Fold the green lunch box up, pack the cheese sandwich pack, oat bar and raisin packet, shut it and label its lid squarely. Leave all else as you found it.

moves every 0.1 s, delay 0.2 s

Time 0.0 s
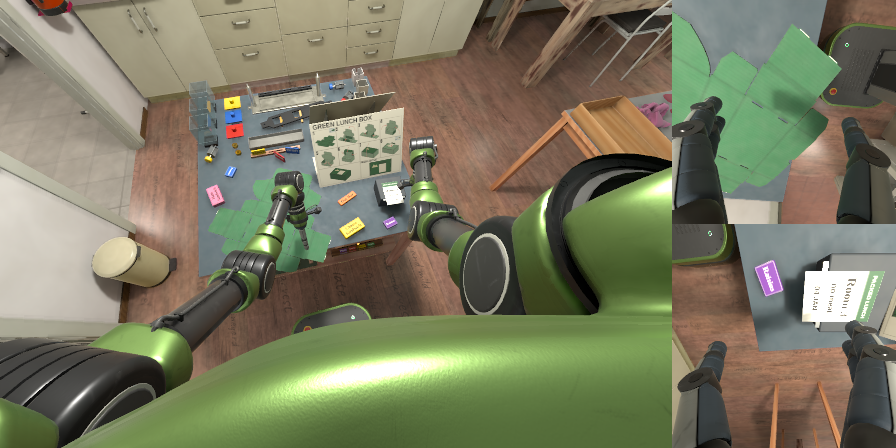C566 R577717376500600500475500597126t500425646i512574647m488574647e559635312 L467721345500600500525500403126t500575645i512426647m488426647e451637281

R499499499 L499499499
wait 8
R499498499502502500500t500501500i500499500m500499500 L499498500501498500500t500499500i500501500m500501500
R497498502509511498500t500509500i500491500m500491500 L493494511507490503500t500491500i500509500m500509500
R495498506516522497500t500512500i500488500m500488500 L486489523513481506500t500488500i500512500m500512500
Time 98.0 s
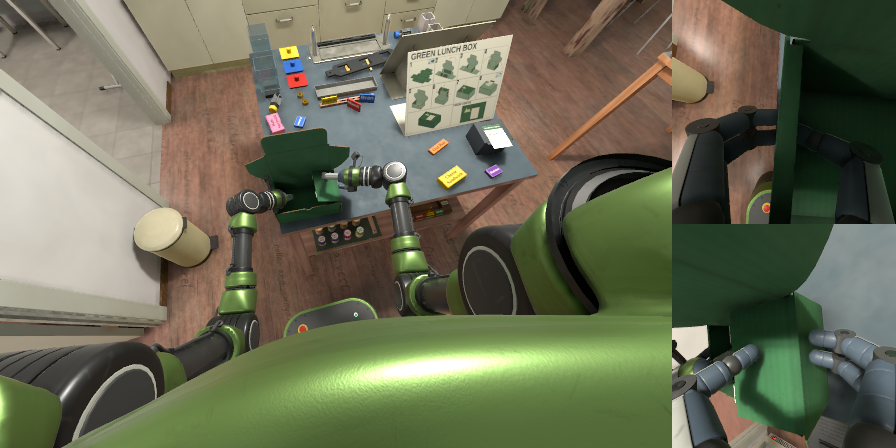C566 R496682375440573534580557517047t500468631i512531632m488532632e549650273 L445699367488585551598502521004t500510626i512489629m488489628e442650249

R496511502509503483500t500505500i500495500m500501501
R497516503509502479500t500505500i500495500
R498518504509501477500t500506500i500495500
R500518504507501476500t500504498i500497499m500497499
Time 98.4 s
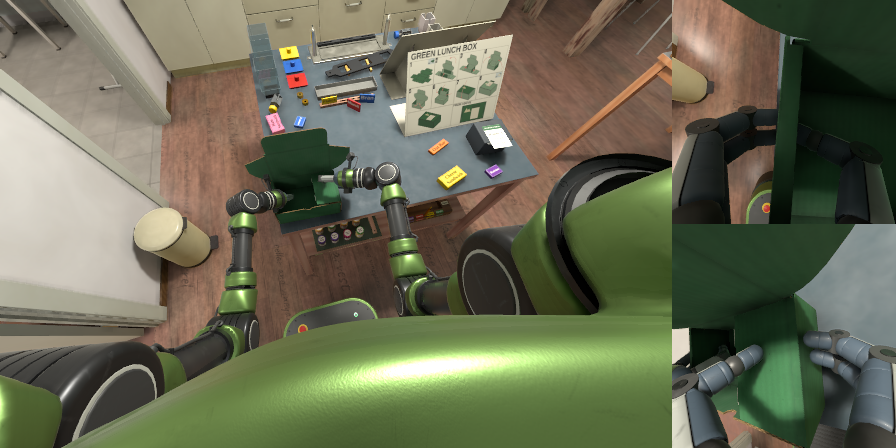C566 R495684375452577541587545519042t500471630i512526631m488534634e549650271 L445699367488585551598502521003t500510626i512489629m488489628e442650249

R501516503506501477500
R501515503505500478500t500503499i500497499m500496497
R501514502504500479500t500502500i500498500m500497497
R501514502504500479500
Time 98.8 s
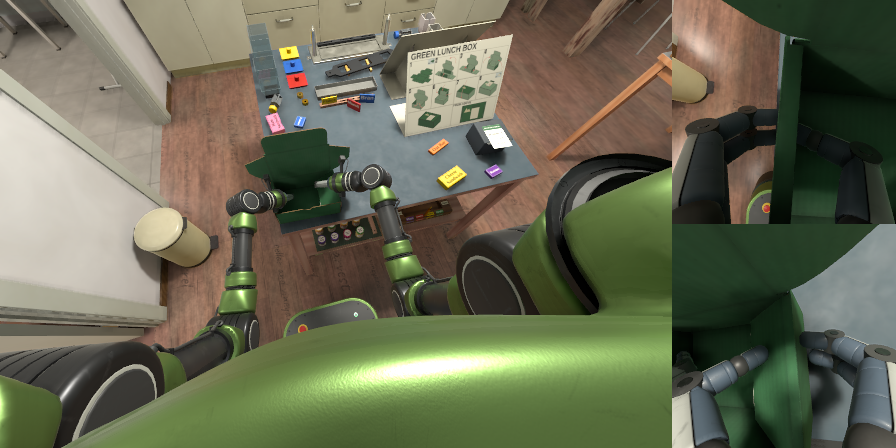C566 R496689377472583548596521520034t500476628i512523630m488532633e548651270 L445699367488585551598502521004t500510626i512489629m488489628e442650249

R501514502504500480500t500502500i500497500m500498499
R501515502503500483500t500502500m500498499
R501516502502500490500t500503500i500497500m500497500
R501514501500500499500t500503500i500496499m500497499
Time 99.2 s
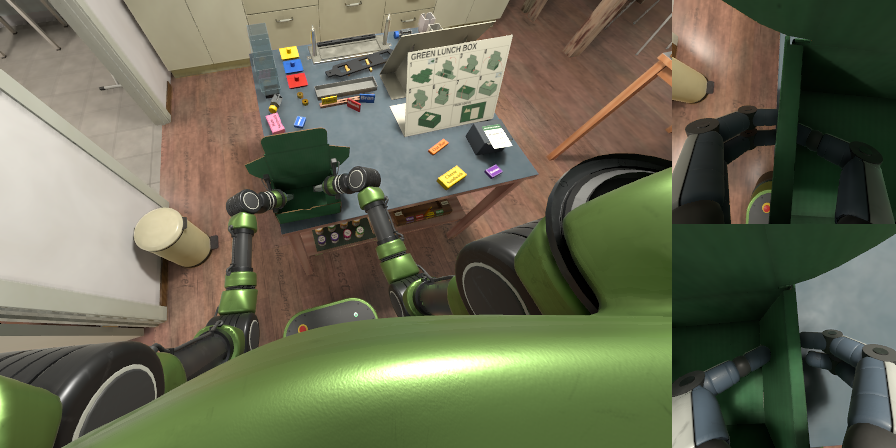C566 R496693377491585552598498521029t500479627i512521630m488529630e547650271 L445699367488585551598502521003t500510626i512489629m488489628e442650249

R501509500498500509500t500503500i500495499m500497500
R502506500496500516500i500494499m500497499
R502505500495500519500t500503500
R502504500494500521500t500504499m500498499
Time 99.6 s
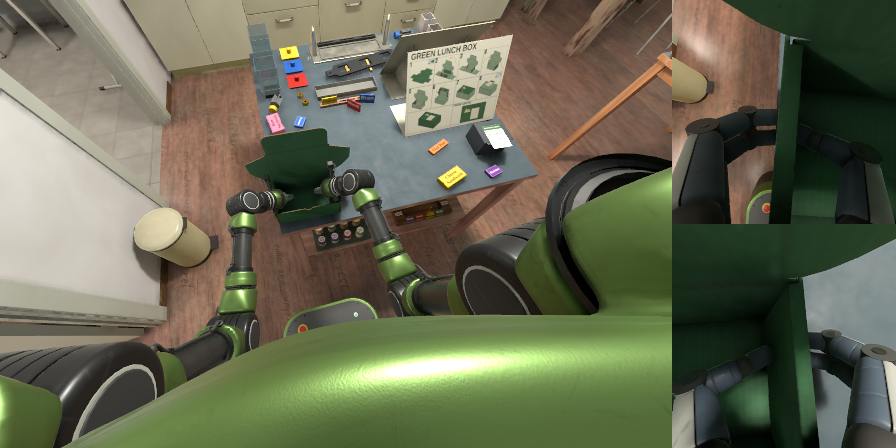C566 R497696378495584554598492521024t500482626i512520629m488526629e547650271 L445699367488585551598501521003t500510626i512489629m488489628e442650249

R502503500494500522500t500506499i500495500m500497500
R502501500494500522500t500507498m500497500
R502500500495500522500t500508497i500494499m500497500
R502499501495500522500t500508496i500492498m500497499
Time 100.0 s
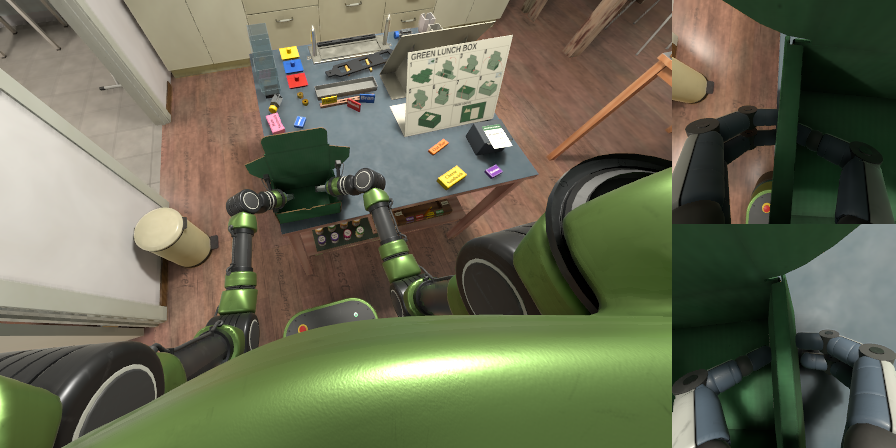C566 R497696378477584550597514521022t500481627i512518629m488523629e548650271 L445699367488585551598501521003t500510626i512489629m488489628e442650249

R502498501495500523500t500509495m500497499
R502498501496500520500t500511495i500491498m500496499
Rt500512494
Rt500513492m500494498
